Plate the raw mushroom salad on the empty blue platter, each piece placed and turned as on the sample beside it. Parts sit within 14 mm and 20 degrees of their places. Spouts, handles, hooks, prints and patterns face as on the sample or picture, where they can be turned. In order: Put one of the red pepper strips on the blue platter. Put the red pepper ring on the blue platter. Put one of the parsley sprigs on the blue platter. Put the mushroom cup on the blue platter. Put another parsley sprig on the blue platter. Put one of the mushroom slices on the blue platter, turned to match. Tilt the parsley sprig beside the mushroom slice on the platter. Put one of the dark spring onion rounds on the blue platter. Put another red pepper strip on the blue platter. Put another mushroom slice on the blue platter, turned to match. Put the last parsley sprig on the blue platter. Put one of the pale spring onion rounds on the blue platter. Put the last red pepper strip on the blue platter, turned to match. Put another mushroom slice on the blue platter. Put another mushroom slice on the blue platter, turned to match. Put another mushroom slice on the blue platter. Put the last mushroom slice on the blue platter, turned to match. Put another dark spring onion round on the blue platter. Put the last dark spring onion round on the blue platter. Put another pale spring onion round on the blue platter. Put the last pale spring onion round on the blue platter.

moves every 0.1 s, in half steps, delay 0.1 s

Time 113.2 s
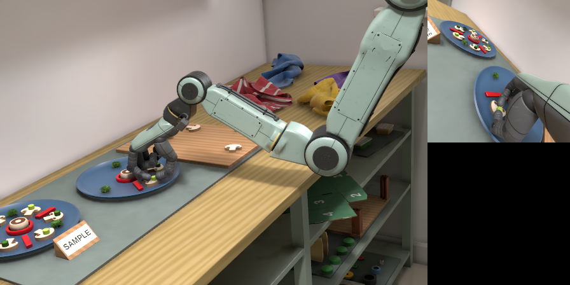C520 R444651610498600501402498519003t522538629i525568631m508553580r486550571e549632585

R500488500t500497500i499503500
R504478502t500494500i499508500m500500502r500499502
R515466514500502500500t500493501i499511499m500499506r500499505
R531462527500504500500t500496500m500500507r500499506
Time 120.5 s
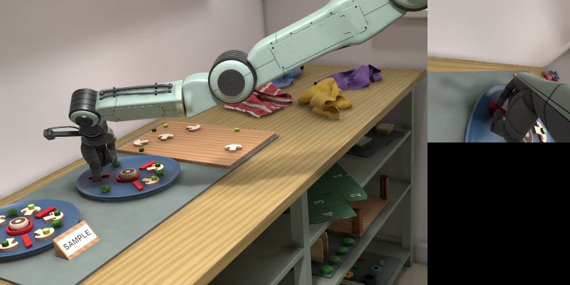C520 R408653623500600503493497600001t522540629i525567631m508553580r486550571e499583582

hold
hold
Rt501503499
Rt500501500i500498499
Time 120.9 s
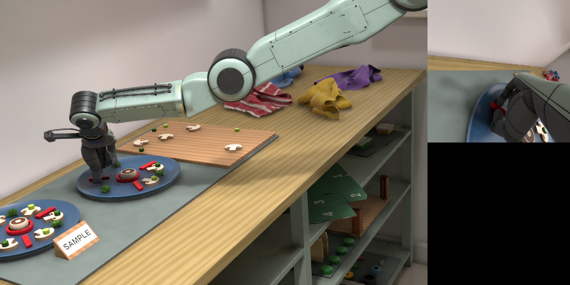C520 R408653623500600503493497600001t522540629i525567631m508553580r486550571e499583582

R500502500t500499500i500500501
Ri500501500
hold
R502498500t500499500i500502500
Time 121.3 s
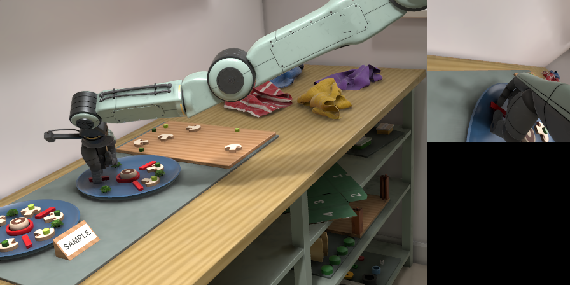C520 R408654623500600503493497600003t522538629i525568632m508553580r486550571e499582582

R502496500t500498500i500502500
R500488502t500495500i499506500m500500501r500500501
R502480504500498500500t501493500i499510499m500499505r500499504
R507468515500494500500t500491500i498512499m500500506r500499506
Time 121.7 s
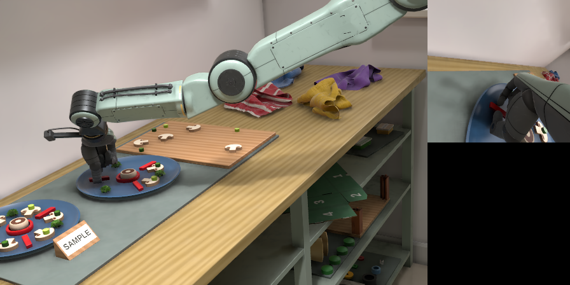C520 R408652623500600503493497600007t522536629i524571631m508553580r486550571e499583582

R511462529500488500500t500490500i498511499m500500506r500499506
R517468552500482500500t499490504i499510500m500500504
R525480573500478498500t499494503i499507500m500500503r500500502
R530490583500476500500t500498500
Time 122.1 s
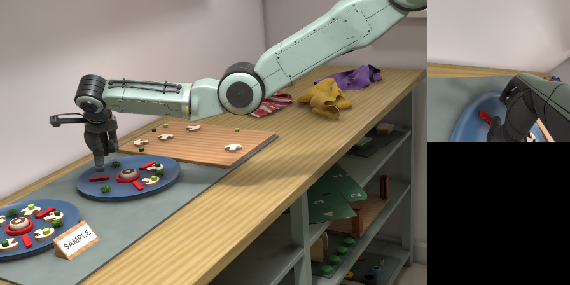C520 R410645630499600503484497599026t522524630i522586630m508553588r486548578e505592585

R530496587500474500500t501501497r500500501
R530500587500474500500
R530500585500474500500
R530502585500474500500
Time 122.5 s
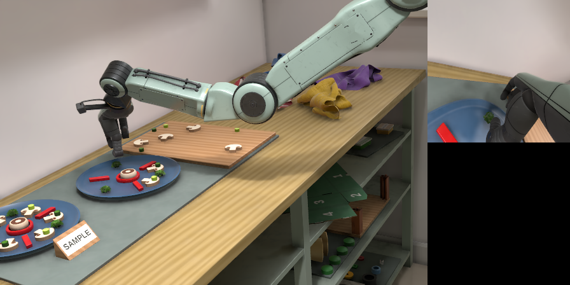C520 R417644649500600502466498594030t522522629i522590630m508553589r486549580e513601595

R530500587500476502500
R530502585500476502500
R530502585500474500500
R527510577500474500500
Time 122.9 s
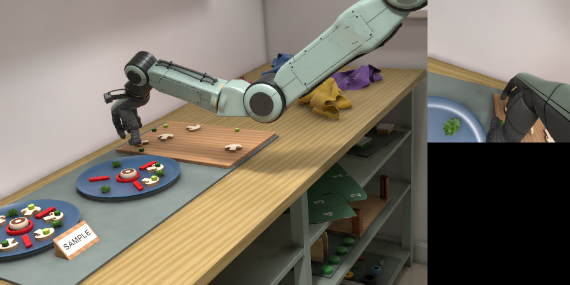C520 R423644667499600502448498585029t522523629i522590630m508553589r486548580e520604606

R522520562500476502500
R514524540500484502500
R508522519
R501512506
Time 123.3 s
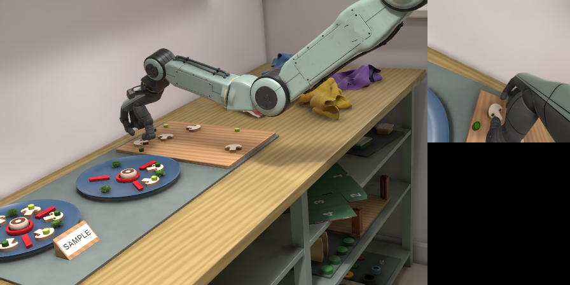C520 R428648681499600501434498575029t522523629i522590630m508553589r486548580e524604614

R500506502502500500500
R500500500
hold
Rt500501500i500499500
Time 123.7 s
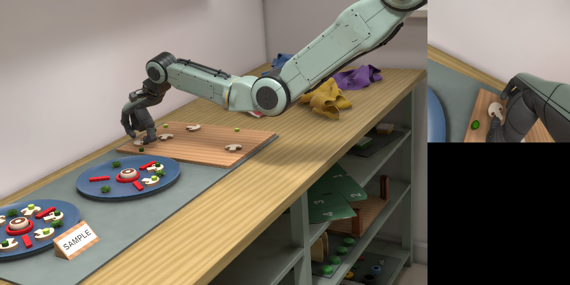C520 R428650682498600502434497575029t522523629i522590630m508553589r486548580e525604615

R500508500t500504500i500496500
R500518500t500507500i501492500
R500518500t500510500i501490500
R500512500t500509500i500497500
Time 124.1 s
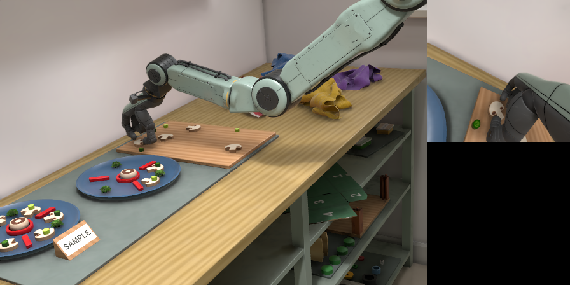C520 R429651682498600502434497575024t522526629i522586630m508553589r486548580e525604614

R500506500t500500499i500500499m500500499r500500499
Ri500499499m500500496r500500496
R500506500
Rt500501500i500497500m500500496r500500496
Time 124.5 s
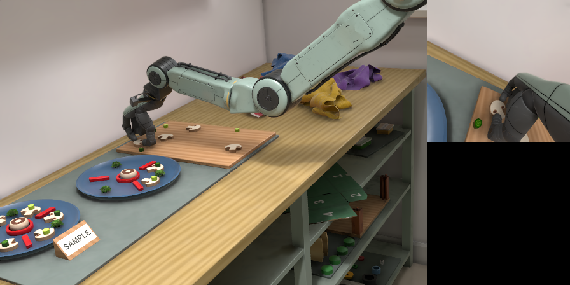C520 R428653682498600502434497575019t522529629i523583630m508553588r486549578e525604614

Rm500500496r500501497
Rr500501497
R500496500m500500498
R500488500t501502499
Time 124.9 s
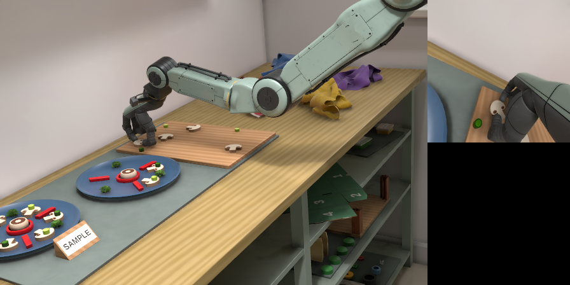C520 R428653682498600502434497575019t522529629i523582630m508553582r486549573e525604614

R497472492
R494456479500496500500
R488456457500490500500t500502499i501497499
R481468432500484500500
